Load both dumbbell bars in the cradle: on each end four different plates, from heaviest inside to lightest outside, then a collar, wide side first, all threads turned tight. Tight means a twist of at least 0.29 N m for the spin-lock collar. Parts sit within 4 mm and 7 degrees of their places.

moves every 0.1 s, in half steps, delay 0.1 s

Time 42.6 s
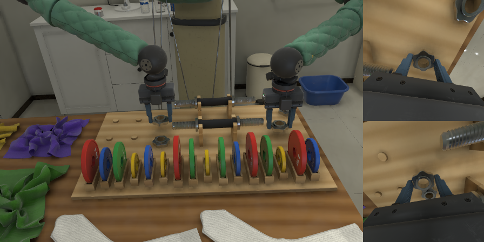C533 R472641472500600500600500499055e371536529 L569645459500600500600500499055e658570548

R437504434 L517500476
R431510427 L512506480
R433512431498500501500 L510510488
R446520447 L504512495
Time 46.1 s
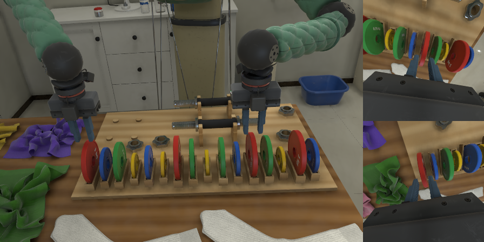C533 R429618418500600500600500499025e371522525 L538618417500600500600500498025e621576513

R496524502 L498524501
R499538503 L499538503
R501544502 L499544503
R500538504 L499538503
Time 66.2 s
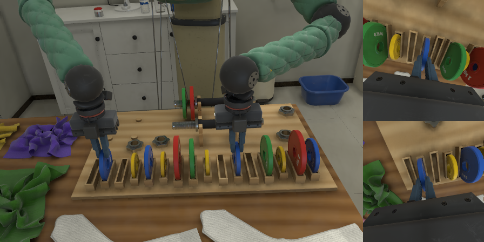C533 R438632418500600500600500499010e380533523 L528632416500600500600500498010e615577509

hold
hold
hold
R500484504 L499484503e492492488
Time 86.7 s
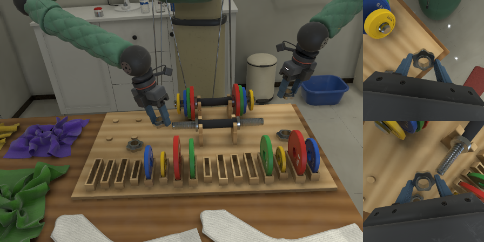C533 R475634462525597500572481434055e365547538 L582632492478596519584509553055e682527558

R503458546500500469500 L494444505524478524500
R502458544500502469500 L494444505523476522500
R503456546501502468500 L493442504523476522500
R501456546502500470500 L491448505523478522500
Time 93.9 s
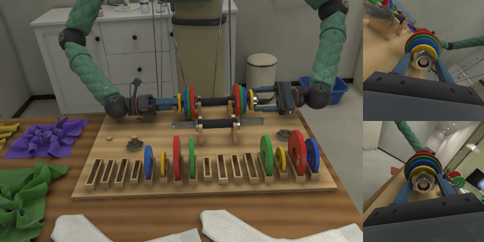C533 R489635490600500499499422437055e371606597 L553635489400500502502441580055e657589596

R498496501524500499500e494490483 L499496503475500499500
R498496501576500499500 L499496503424500501500
R499496503607500499500 L497496504393500501500
R499496503616500499500e472460458 L496496502384500501500e439558534
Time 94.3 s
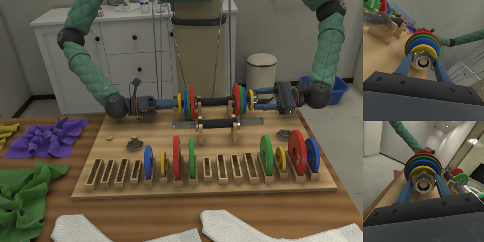C533 R489635490600500499499454411055e368602593 L553635490400500502502478598055e651595601

R499496503616500499500 L496496502384500501500
R499498503616500499500 L498496501385500503500
R499498503616500499500e476456454 L498496501385500503500
R499498503614500500500 L498496501383500504500
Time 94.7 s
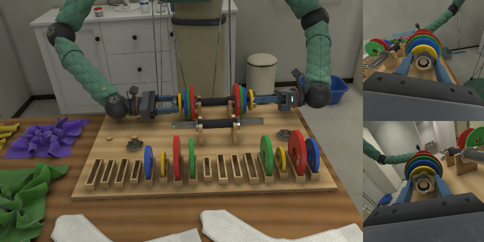C533 R489635490600500499499525403055e363596588 L553635490400501502502548588055e642603607

R499498503617500500500 L498496501382500502500
R499496503614500500500 L498496501385500503500
R499496503616500499500e485450449 L498496501382500502500
R499496503612498499510 L498496501386500502510
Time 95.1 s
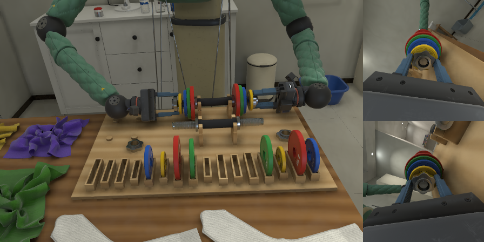C533 R489635490600500498499593463055e357584577 L553635490400501502501599513055e625615612

R499496503583498500509 L498496501416500503509
R499496503538498500500 L498494501461500502500
R497498504478500500500 L498496501523500502500
R497498504426500500500 L498496501576500499500e541480483
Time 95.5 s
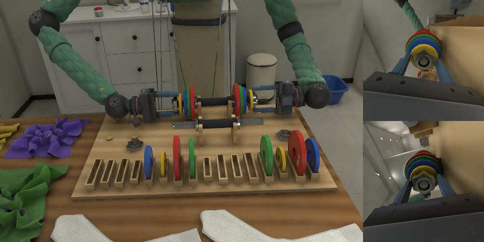C533 R489635490600500498500600492064e356580573 L553635489400500502500598483064e620617613

R497498504396500499500 L499496503607500499500
R496496502390500500500e520544535 L499496503614500498500
R496498502390500500500 L499498503612498499500
R498496501388500501500 L498498501614498498500
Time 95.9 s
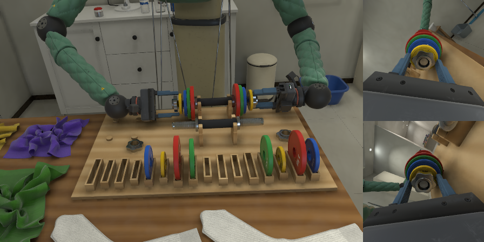C533 R489635490600500499499566425064e359589582 L553635490400500502501582558064e632610610

R499498503388500501500 L499498503614500500500e564456467
R499498503387500500500e530542532 L499496503614500500500
R499498503390500500500 L501496502614500500500
R500496500390500500500 L499496503614500498500
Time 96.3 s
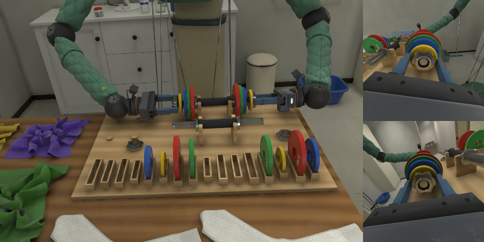C533 R489635491600500499499501400064e363596588 L553635490400500502502522597064e643603606

R499496503390500500500 L499496503614500498500
R499498503390500500479e536538526 L499496503612500499479
R499498503421500500500 L499498503580500499500
R498496501463500499500 L499498503538500499500
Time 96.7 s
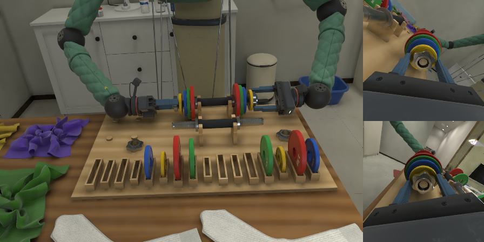C533 R489635490600500499499427431055e370605596 L553635489400500502502441581055e656590596

R498496501524500499500 L497498504478500500500
R499496503576500499500 L497498504424500501500
R499496503605500498500e474464462 L497498504393500501500e445554533
R499496503614500500500 L496498502384500501500
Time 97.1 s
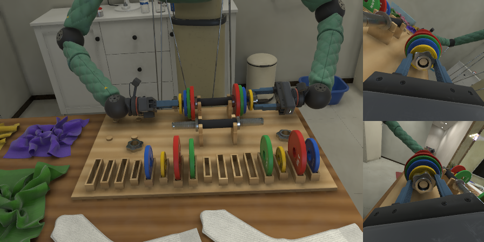C533 R489635490600500499499452412055e369603595 L553635490400500502502468595055e653593599

R499496503616500499500 L496498502382500502500
R499496503616500499500e475458456 L496498502384500501500
R499496503616500499500 L496498502384500501500
R499496503614500500500 L498498501384500501500
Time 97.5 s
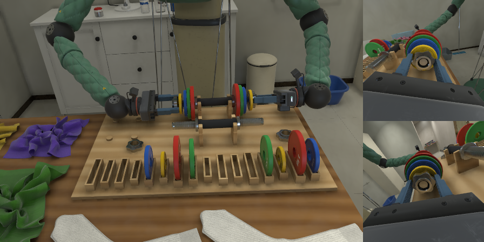C533 R489635490600500499499542409055e361592585 L553635490400500502502557582055e638607608

R499496503614500500500e481454454 L497498499384500501500
R499496503613500500500 L497496499385500503500
R499496503616500499500 L497496499382498502500
R499496503614500498500e490452449 L497496499385498503500
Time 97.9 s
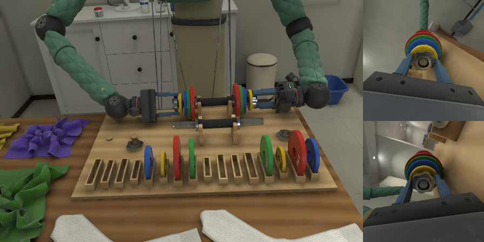C533 R489635490600500498499592460055e358585579 L553635490400501503501597523055e627613611

R499496503582498498500 L497496499416498503500
R499496503536498500500 L497494499461498502500
hold
hold
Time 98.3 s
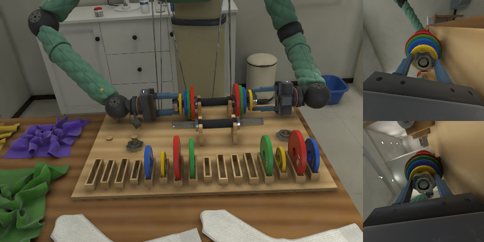C533 R489635490600500498500600507055e355578572 L552635490400501502500597476055e618618614

L499496503500500500500
hold
hold
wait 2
R498496501500500500510 L498496501498500501510
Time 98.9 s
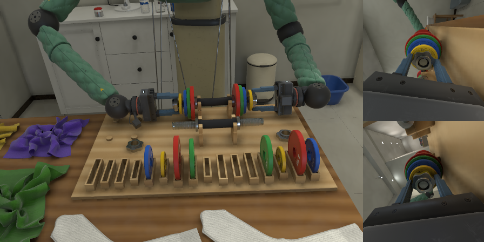C533 R489635490600500498500600507055e355578572 L552635490400501502501597476055e618618614

R496496502493500499509 L497494499505500502509
R496496502455500501500 L497494499544500502500
R497500504413500502500 L498496501586500501500
R497498504393500501500e518546536 L499498503607500499500
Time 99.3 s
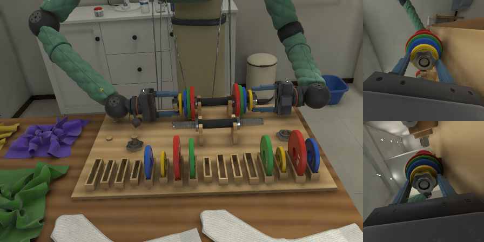C533 R489635490600500498500599485064e356582576 L552635489400500502500600497064e622616613

R497498504387500500500 L501498502614500498500
R498496501386500500500 L499498503614500500500
R499498503386500500500e527546535 L499496503614498498500
R499496503386500500500 L499496503612500499500
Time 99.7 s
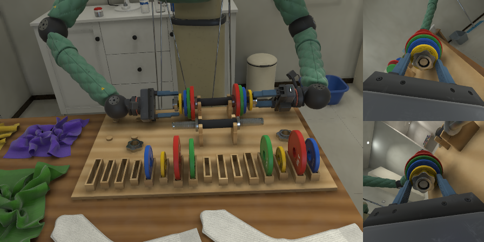C533 R489635490600500498499556417064e360591584 L552635490400500502501570571064e635608609

R499498503388500501500 L499496503612500499500e562454463
R499498503388500501500 L499498503614500498500
R498496501386500500500e536542531 L499496503616500499500
R499498503386500500500 L499498503614498500500
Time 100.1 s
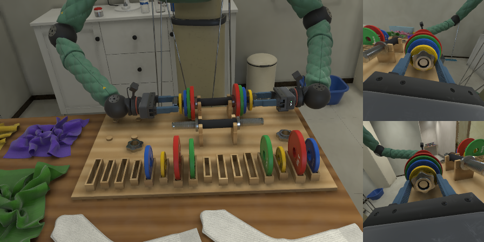C533 R489635490600500499499478403064e366600592 L552635490400500502502495600064e648598602

R498496501392500500479e535536525 L499496503607500499479
R499498503432500499500 L499496503567500499500
R498498501478500500500 L500496500520500499500
R498498501540500500500 L499496503457500500500
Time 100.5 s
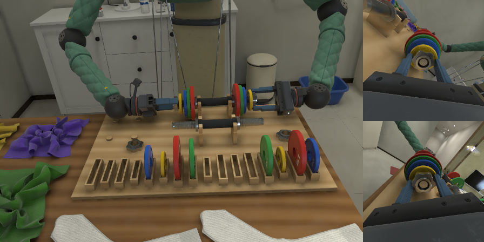C533 R489635490600500499499426432055e370605596 L552635490400500502502439579055e655591597

R499498503588500500500 L499496503412500500500
R499498503612500499500e470462459 L499496503388500501500
R499498503616500499500 L498496501384500501500e437556530
R499498503619500499500 L498496501382500502500
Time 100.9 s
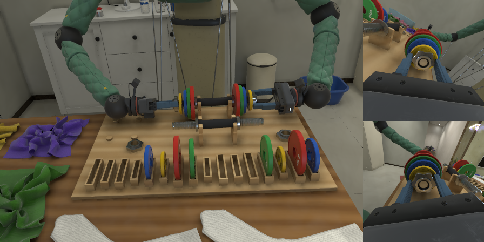C533 R489635490600500499499466406055e367601592 L552635490400501502502484599055e648598603

R499498503619500499500 L498496501382500502500
R499498503616500499500 L498496501383500504500
R499498503614500500500e480452452 L498496501385500503500
R499498503613500500500 L498496501385500503500
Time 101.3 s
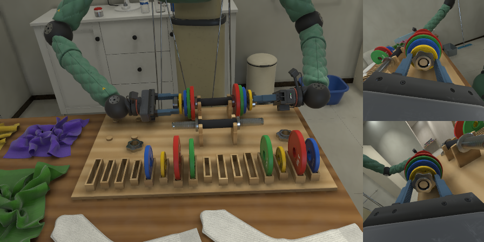C533 R489635490600499498499557418055e360590582 L552635490400500502502570571055e632611610

R499498503614498500500 L498496501384500501500
R499498503614498500500e487452448 L498496501382500502500
R499496503606498500510 L498496501392500504510
R499496503569498498509 L498496501429500503509
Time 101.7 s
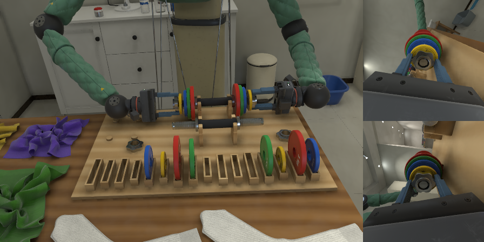C533 R489635490600500498499597476055e356582576 L552635490400501502501600506055e622616613

R499496503520498499500 L498494501479500502500
R497496504460498500500 L500494500538498500500
R497496504412500500500e513536529 L499496503588498500500e545476483
R496498505387500500500 L499498503612500499500
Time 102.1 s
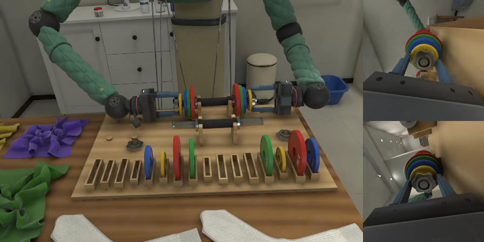C533 R489635490600500499500600495064e356580573 L552635489400500502500599486064e618618614

R496496502386500500500 L499498503614500500500
R498498501386500500500e525548539 L499498503616500499500
R499498503384500501500 L499498503616500499500
R499498503384500501500 L498496501614500500500
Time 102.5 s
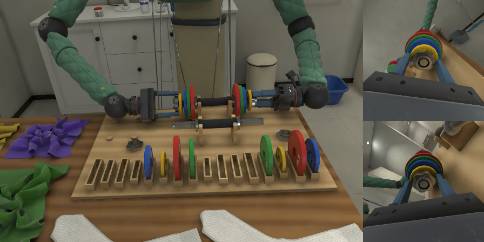C533 R489635490600500499499565424064e359589582 L552635490400500502501578563064e631611610

R499498503387500500500e531544534 L499496503612500499500
R499496503385500499500 L499496503614500498500
R498496501387500500500 L499496503614500498500e561450457
R499498503387500500500 L499496503614500498500
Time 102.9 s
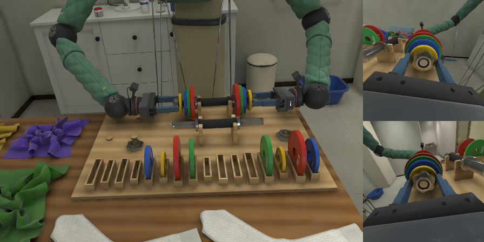C533 R489635490600500499499477403064e366601593 L552635490400500502502495600064e647599603

R498496501394500500479e535534525 L501498502605500498479
R499498503428500501500 L501498502570498500500
R498498501478500500500 L499496503522498500500
R499498503540500500500 L497496504460500500500
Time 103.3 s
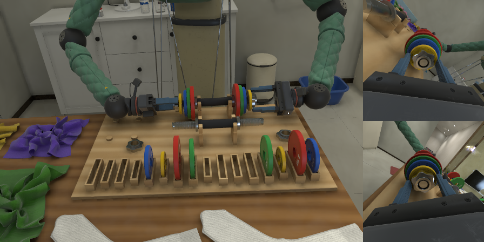C533 R489635490600500499499425434055e371605597 L552635490400500501501438579055e655592598

R501496502588500500500e477472469 L496496502411500501500
R499496503612500499500 L496496502388500501500
R499496503616502499500e472460458 L496496502384500501500
R499496503616500499500 L496496502382500502500
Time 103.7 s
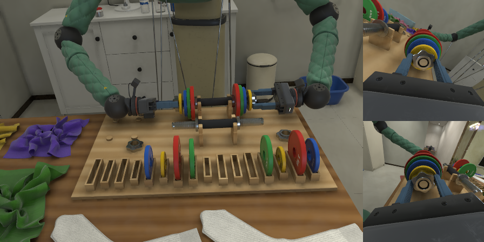C533 R489635490600500499499477403055e365599591 L552635490400500502502494600055e644602605

R499498503616500499500 L496496502380500503500e431552520
R499498503614500500500e477456456 L496496502382500502500
R499498503614500500500 L496496500382500502500
R499496503614500500500 L496496500382500502500
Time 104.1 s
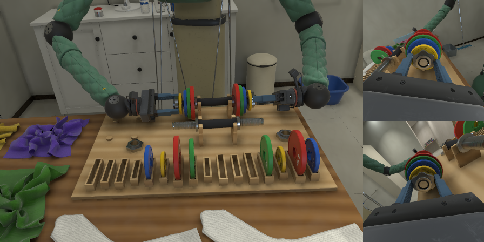C533 R489635490600500498499557418055e360590583 L552635490400500502501570571055e631611610

R499496503614500500500e483452450 L496496500382500502500
R499496503614498500500 L496496500384500501500
R499496503607498499500 L496496502391500502500
R499496503569498498500 L496496502427500502500
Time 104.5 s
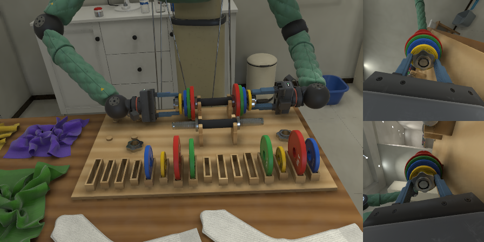C533 R489635490600500498500599486055e356580574 L552635490400501502501600497055e619618614

R499496503527500500500 L496496502470500502500
hold
hold
R499496503500500500510 L496494502498500501510
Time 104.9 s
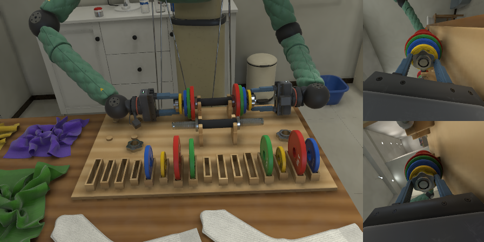C533 R489635490600500498500600508055e355579573 L552635490400501502500597476055e617619614

R499496503493500499509 L496494502505500502509
R499496503454500499500e509516509 L498496501544500502500
R497496504411500501500 L500498500586500501500
R497498504390500500500 L501498502609500498500
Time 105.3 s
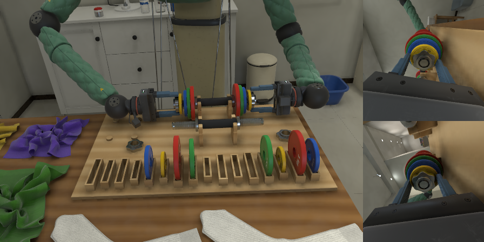C533 R489635490600500498500599486064e356582575 L551635489400500502500600496064e621617613

R496498502386500500500 L499496503614500498500
R498498501386500500500e525546536 L499496503614500500500
R498498501386500500500 L499498503614500500500
R499498503386500500500 L499498503614500498500
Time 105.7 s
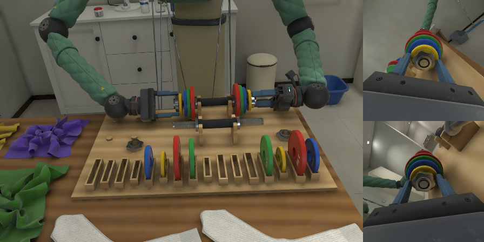C533 R489635490600500499499556417064e361592584 L551635490400500502501570571064e633610609

R499498503387502500500 L499496503612500499500e564456467
R499496503386502500500e530542532 L499496503614498498500
R499498503386500500500 L499496503614500498500
R499496503386500500500 L499496503614500500500
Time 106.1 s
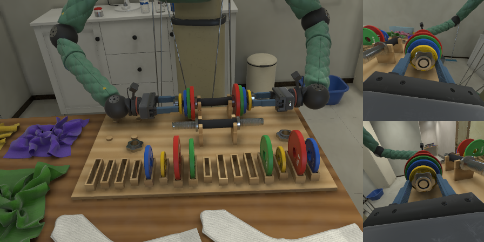C533 R489635490600500498498477403064e366601592 L551635490400500502502495600064e647599603

R499498503394500500479 L501498502606500500479
R499496503430500500500 L501498502571500497500
R498496501480500501500 L498496501520500499500
R498498501540500500500e489482479 L496496502460500500500
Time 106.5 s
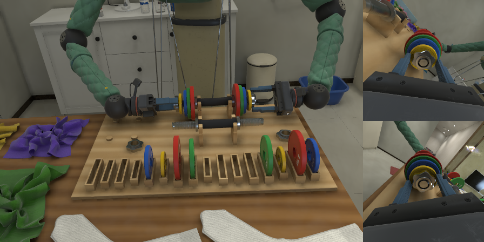C533 R489635490600500499499426432056e371606597 L552635490400500502502439580060e654593598

R499498503588500500500 L496496502411500501500
R499498503610500500500 L496496502388500501500
R499498503616500499500e472460458 L496496502382500502500
R499498503614500500500 L496496502382500502500
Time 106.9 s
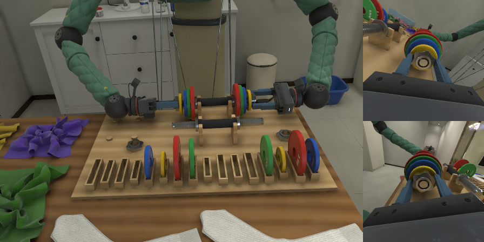C533 R489635490600500499499468405055e367601593 L551635490400501502502484599055e647599603

R499498503614500500500 L496496502383500504500
R499498503616500499500e476456454 L496496502382500502500e432548517
R499498503616500499500 L496496502382500502500
R499498503614498500500 L496496502382500502500
